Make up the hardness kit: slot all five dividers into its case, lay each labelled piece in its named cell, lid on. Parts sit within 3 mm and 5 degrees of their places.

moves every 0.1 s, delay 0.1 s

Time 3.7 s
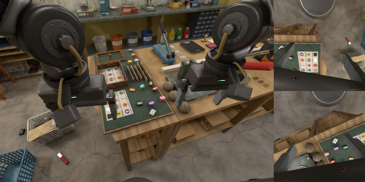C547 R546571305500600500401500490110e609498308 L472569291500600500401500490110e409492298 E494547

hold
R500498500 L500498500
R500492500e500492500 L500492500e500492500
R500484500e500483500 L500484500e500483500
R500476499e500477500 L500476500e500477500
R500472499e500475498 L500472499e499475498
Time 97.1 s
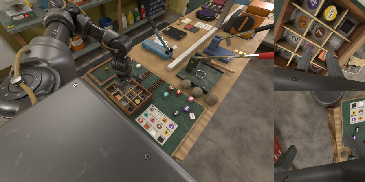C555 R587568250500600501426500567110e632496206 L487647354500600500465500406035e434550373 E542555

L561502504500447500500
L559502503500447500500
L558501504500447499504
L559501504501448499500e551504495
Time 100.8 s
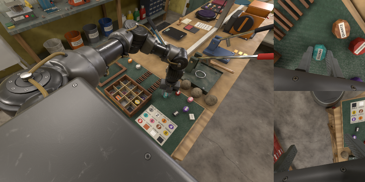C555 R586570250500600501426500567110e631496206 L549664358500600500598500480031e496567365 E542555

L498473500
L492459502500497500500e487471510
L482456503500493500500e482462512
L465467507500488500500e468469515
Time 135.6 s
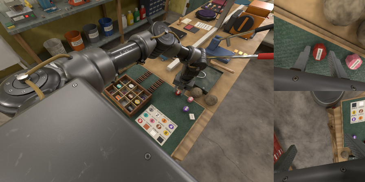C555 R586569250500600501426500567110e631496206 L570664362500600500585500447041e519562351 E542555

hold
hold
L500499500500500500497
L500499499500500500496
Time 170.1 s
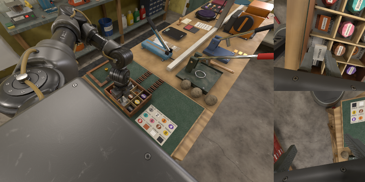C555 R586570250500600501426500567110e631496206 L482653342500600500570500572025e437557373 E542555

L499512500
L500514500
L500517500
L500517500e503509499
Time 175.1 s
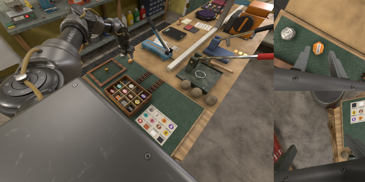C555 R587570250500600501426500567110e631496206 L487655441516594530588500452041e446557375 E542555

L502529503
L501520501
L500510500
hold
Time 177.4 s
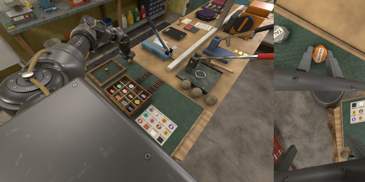C555 R586570250500600500426500567110e631496206 L487666442516594530588500452030e452567374 E542555

L526490475e496484502
L532496467
L537499464
L537500464
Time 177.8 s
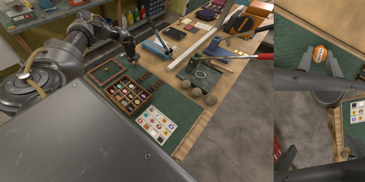C555 R587570250500600500426500567110e632496206 L498663431516594530588500452030e451562374 E542555

L532502469
L524504476
L514507485
L507508492
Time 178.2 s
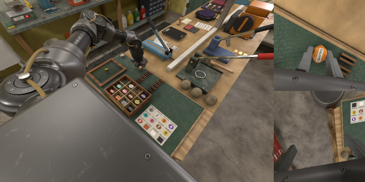C555 R586570250500600500426500567110e631496206 L510664420516594530588500452030e454561374 E542555

L503505497
hold
L500500500
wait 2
L500500500500500500508
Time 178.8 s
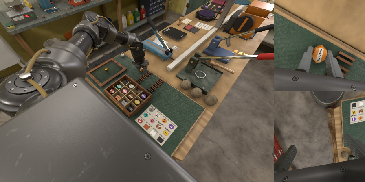C555 R586570250500600501426500567110e631496206 L511666419517594530588500452030e456563374 E542555

hold
hold
hold
L499499499495501503500
L499497498487503508500
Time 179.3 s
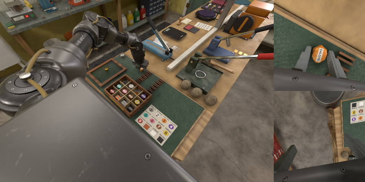C555 R586570250500600501426500567110e631496206 L511666419517594530588500452038e456563374 E542555

L500495499481504512500
L500495498479504513500
L501495499484502510500e559506488
L502496499492501505500
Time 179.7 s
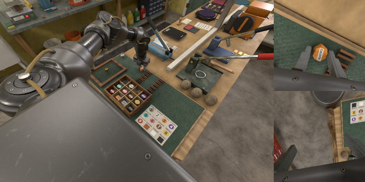C555 R587570250500600501426500567110e632496206 L511665418504600507585500448038e473563373 E542555

hold
hold
hold
hold
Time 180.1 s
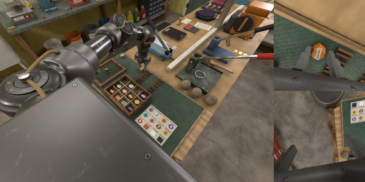C555 R586570250500600501426500567110e631496206 L511664418500600500585500447038e481564371 E542555

hold
hold
L501500500
hold
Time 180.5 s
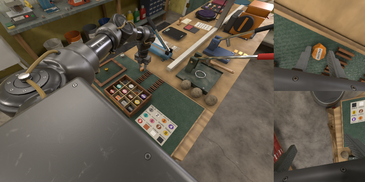C555 R586570250500600500426500567110e631496206 L511664418500600500585500447038e481564371 E542555

hold
hold
L500500500
L500500500500500500497
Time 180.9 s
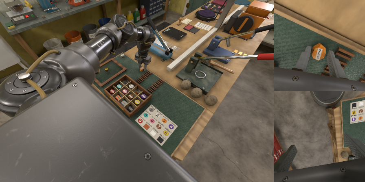C555 R587570250500600501426500567110e632496206 L512664418500600500585500447038e482564371 E542555

hold
hold
L500500500500500500497
hold
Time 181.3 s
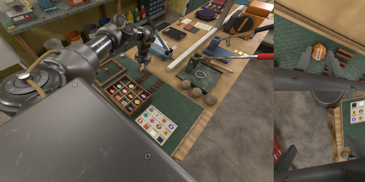C555 R586570250500600501426500567110e631496206 L511664418500600500585500447035e482565371 E542555

L500500500500500500497
hold
hold
L500499500500500500497
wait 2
L500500499
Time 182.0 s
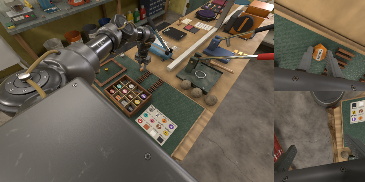C555 R586570250500600501426500567110e631496206 L511664418500600500585500447030e482565370 E542555

L500498499500500500496
L500487500
L499473499500499500500e488482506
L498460491500493500500
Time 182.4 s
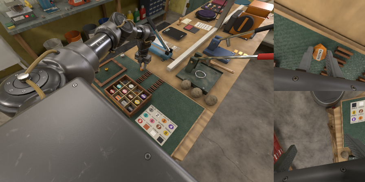C555 R586570250500600500426500567110e631496206 L511661418500600500585500447030e481563371 E542555

L497455480499486500500
L493467462499475500500
L490485447499466500500e453487506
L489496439500458500500
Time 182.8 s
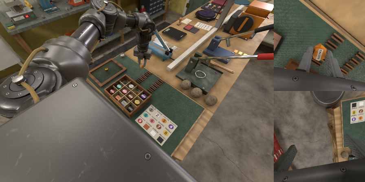C555 R586570250500600500426500567110e631496206 L510647408500600500595500470030e467552375 E542555

L490499438499455500500
L490501437499453500500
L490502438499455500500
L490505439499458500500e488506499
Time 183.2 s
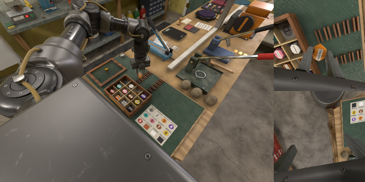C555 R587570250500600500426500567110e631496206 L506646383500600501595500532030e452553375 E542555

L491510445499464500500e497507499
L493517460499475500500e502511499
L496522478499486500500e503514499
L499517492499494500500
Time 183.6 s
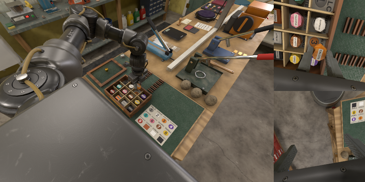C555 R587570250500600501426500567110e632496206 L502651364500600501572499569030e449556375 E542555

L500507499499498500500
hold
hold
L500499499
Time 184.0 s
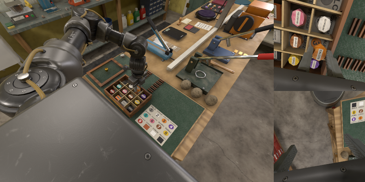C555 R586570250500600500426500567110e631496206 L502654363500600500570500572030e449559374 E542555

hold
hold
L500499500
hold
hold
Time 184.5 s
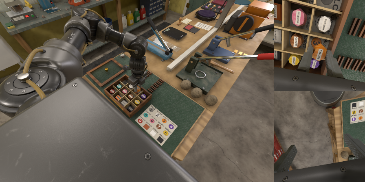C555 R586570250500600500426500567110e631496206 L502653363500600500570500571030e449559374 E542555

hold
L498504499500499500500
L497508499
L497513500500499500500
L498515500
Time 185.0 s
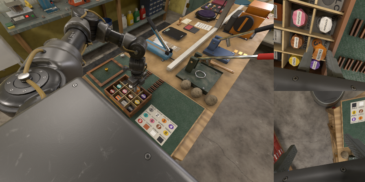C555 R586570250500600501426500567110e631496206 L502655363500600500569500572030e448559374 E542555

L499514500
L500511500
L501507500
L500505500
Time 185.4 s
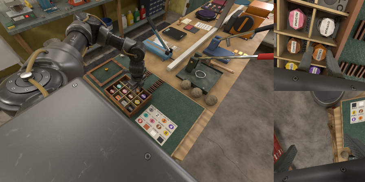C555 R586570250500600500426500567110e631496206 L501660363500600500569500572030e449563374 E542555

hold
hold
hold
L500500499500500500510
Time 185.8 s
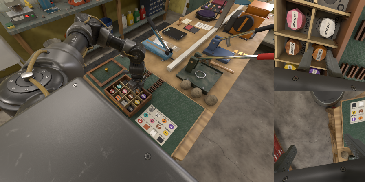C555 R587570250500600501426500567110e631496206 L501662363500600500569500572030e449564374 E542555

L500500499500500500503
hold
hold
hold
hold
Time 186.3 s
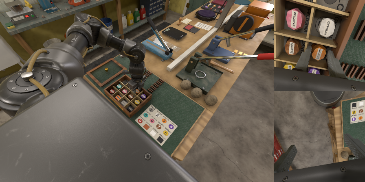C555 R586570250500600500426500567110e631496206 L501662363500600500569500572037e449564374 E542555

hold
L500500500
hold
hold
L500494500
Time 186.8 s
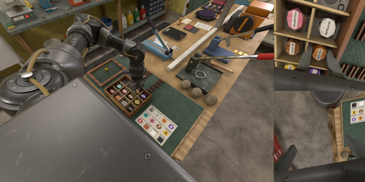C555 R586570250500600501426500567110e631496206 L501662363500600500569500572032e449564374 E542555

L500487500
L500478501
L498473505501501501503
L493472521504503504500e501478502
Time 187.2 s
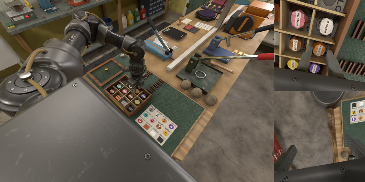C555 R586570250500600500426500567110e631496206 L501656363500600500569500572033e448561374 E542555

L487477538507505507506e504473502
Re500501500 L483488552509507509500e506477502
L480498558510508510503e506488501
L479503561512509510500e506495501
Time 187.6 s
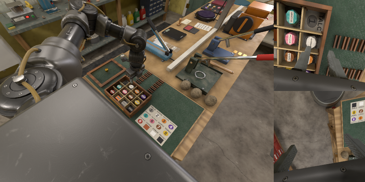C555 R586570250500600501426500567110e632496207 L496649379491599510575500567042e449552375 E542555

L480501562514510510503
L479502562515510511500
L479501562516510510503
L480502562516511510500
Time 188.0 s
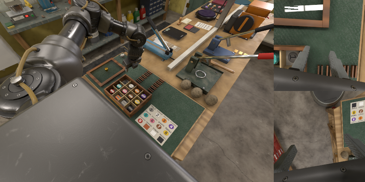C555 R586569250500600501426500567110e631496206 L487648404479593530583500556048e452550375 E542555

L481502562516511509503
L481502562516510508500
L480502562516509507503
L481501560515509506500e495514499
